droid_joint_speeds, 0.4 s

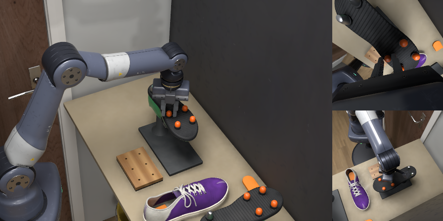R joints -25 36 64 0 80 122, 525 218 210, 0 0 -100, 99 -12 0, 25. Torso joints 553. Camera 377 -1030 1442, 8 71 -70, 100 -7 4

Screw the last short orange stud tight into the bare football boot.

[0.00, 0.00, 0.00, 0.02, 0.00, -2.27, 0.78, 0.000]
